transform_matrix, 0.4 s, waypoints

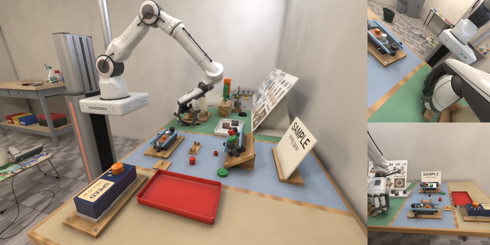R 506 25 24, -1 0 -100, -98 -18 1, 40, tips 21 36 177, 34 97 178, 9 97 178, -14 57 94, -30 56 85. Base. Camera 775 -805 340, -31 89 -34, 95 32 -3
matrix: 0.177 -0.984 -0.007 0.506 -0.984 -0.177 -0.004 0.025 0.003 0.008 -1.000 0.024; gripper: 0.040; thumb: 0.021 0.036 0.177; index: 0.034 0.097 0.178; middle: 0.009 0.097 0.178; ring: -0.014 0.057 0.094; little: -0.030 0.056 0.085
base: 0.000 0.000 0.000

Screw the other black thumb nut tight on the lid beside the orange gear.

matrix: 0.177 -0.984 -0.005 0.506 -0.984 -0.177 -0.003 0.025 0.002 0.005 -1.000 0.025; gripper: 0.035; thumb: 0.022 0.041 0.176; index: 0.034 0.092 0.178; middle: 0.008 0.093 0.178; ring: -0.014 0.057 0.093; little: -0.029 0.055 0.084
